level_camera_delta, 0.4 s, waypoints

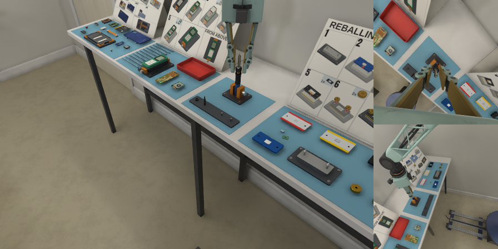R 147 507 871, 0 100 0, 98 0 -20, 27. Base. Camera 640, -4 66 75, 100 6 0

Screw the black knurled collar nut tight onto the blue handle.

R500500500500426500500 B500500500
